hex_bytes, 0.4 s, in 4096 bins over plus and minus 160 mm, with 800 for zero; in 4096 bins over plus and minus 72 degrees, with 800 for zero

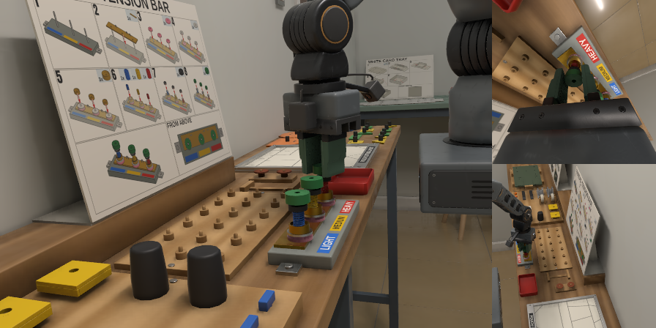R 99 133 631, 0 100 3, 65 2 -76, 26. Camera 202, -1 19 98, 100 8 0

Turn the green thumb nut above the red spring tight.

80D8048037F2825D00C85
